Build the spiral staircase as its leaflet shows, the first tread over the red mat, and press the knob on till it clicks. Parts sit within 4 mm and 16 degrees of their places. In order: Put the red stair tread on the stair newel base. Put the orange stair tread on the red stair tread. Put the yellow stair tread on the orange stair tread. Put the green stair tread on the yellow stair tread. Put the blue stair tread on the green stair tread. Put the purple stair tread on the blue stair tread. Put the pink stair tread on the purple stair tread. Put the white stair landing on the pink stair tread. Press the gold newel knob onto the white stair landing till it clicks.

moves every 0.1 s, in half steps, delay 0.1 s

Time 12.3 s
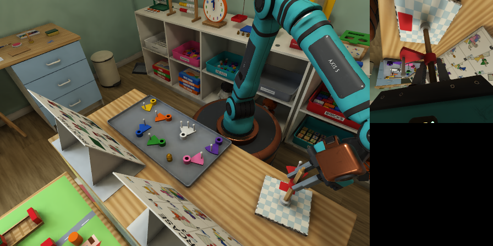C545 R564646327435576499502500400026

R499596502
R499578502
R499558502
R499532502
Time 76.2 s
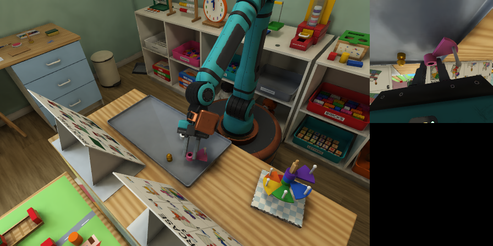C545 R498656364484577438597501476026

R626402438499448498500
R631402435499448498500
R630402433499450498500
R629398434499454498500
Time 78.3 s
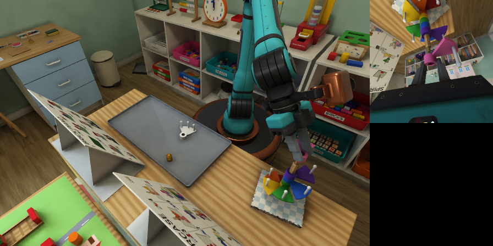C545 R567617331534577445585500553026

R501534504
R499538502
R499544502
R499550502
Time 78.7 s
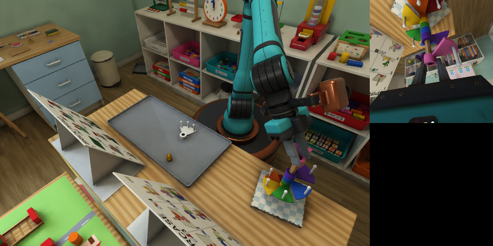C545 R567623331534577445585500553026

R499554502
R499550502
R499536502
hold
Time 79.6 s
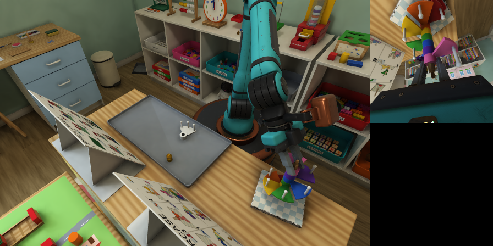C545 R566633331534577445585500553026

hold
hold
R490488512
R475472528499504502500
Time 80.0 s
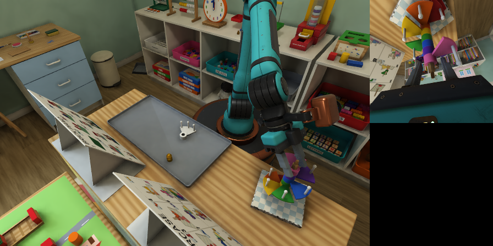C545 R566632331534577445585500553046

R446464553499510502500
R413474575500520500500
R386496589500530500500
R372520594500538500500
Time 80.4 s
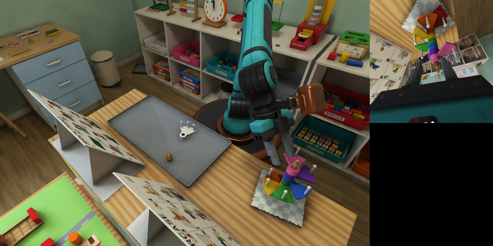C545 R552629343528576442590500543046

R372538598502544502500
R377548603502548502500
R384552610502550502500
R389552618502550502500
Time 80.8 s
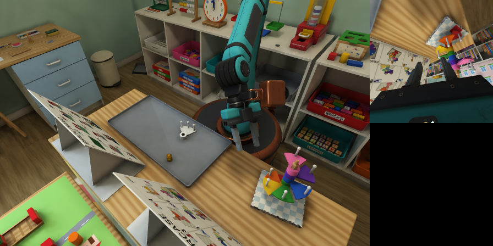C545 R532637360512577437598500518046

R394550623502550502500
R398548629502550502500
R400548631502550502500
R402548633502548501500
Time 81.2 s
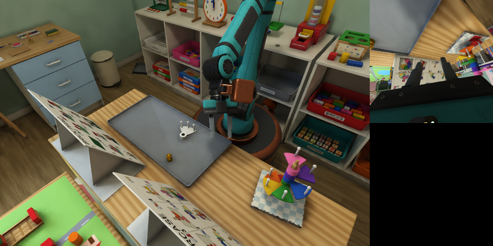C545 R515645380494577436600499490046

R401546632503546501500
R399546628503542501500
R403544618503538501500
R409544600503532501500
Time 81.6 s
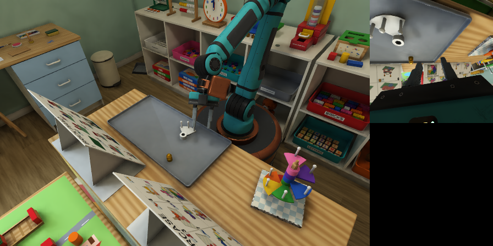C545 R501651398482577439596499470046

R424540575504524502500
R442536549502516503500
R462528526501510502500
R479518512501506502500
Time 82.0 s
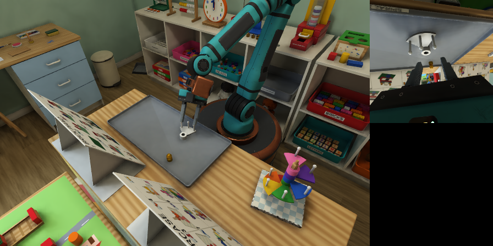C545 R490658408475577442592500460046

hold
hold
hold
R494514492
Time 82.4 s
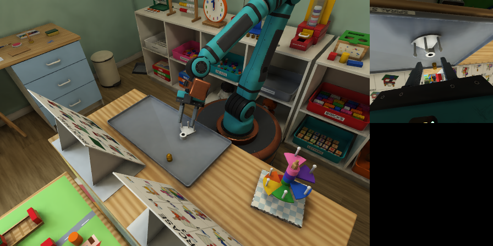C545 R489658408474578442591500459046

R490530482
R484544472500498500500
R483548467
R484542469
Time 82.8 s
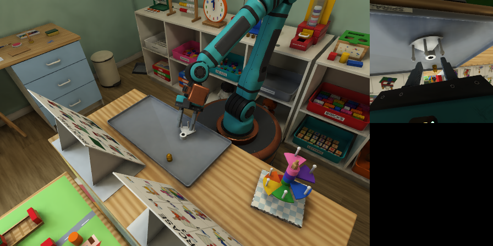C545 R487665404474578442592500460046

R486536473
R490522482
hold
hold
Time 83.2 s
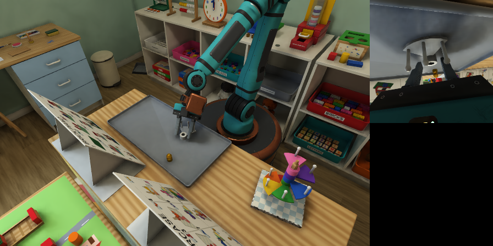C545 R485669400474578442592500460046

hold
R501498502500500500460
R501498502500500500460
R501498502500500500462
hold
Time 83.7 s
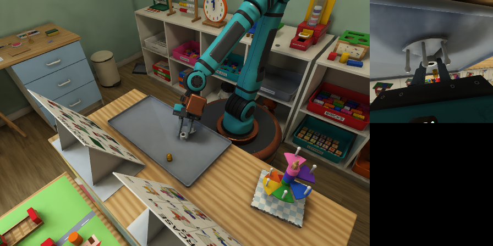C545 R485669400474578442592500460026

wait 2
R509468492500496500500
R523438481500490500500
R553414457500478500500
R582408432499468498500
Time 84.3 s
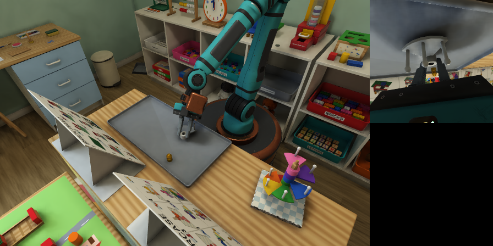C545 R487664398476578442593501463026

R604410412499460498500
R615414402499456498500
R622418400499452498500
R624418400499452498500
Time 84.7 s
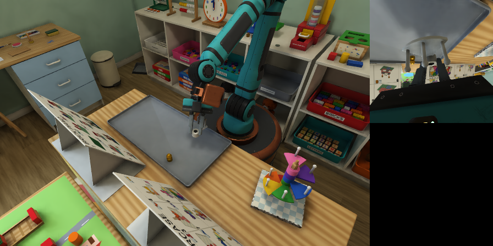C545 R503650384488578439599501483026

R624416400499454498500
R621412401499456496500
R620412401497456497500
R620414401497456497500
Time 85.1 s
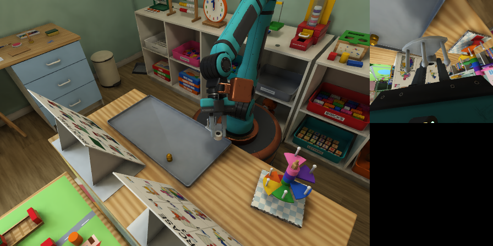C545 R523636368504578438600501508026

R623418399498454498500
R624422400500454498500
R625432398500456498500
R623442398498458498500
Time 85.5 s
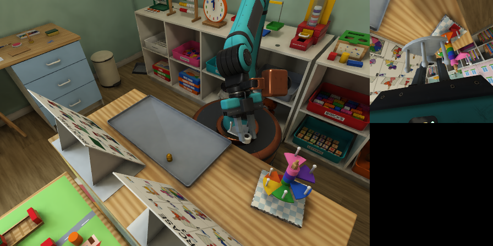C545 R543623351519578441595501532026

R614458404498464498500
R600474416498472498500
R577488435498482498500
R558496454498490498500
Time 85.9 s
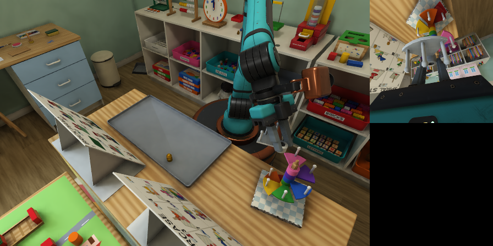C545 R562617334531578446586501550026

R534498471
R518500488
hold
R502498501
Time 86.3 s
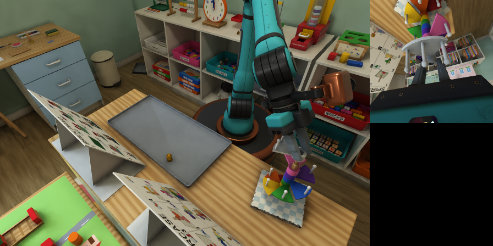C545 R566617331533578446585500552026

hold
hold
R499508502
R501518502
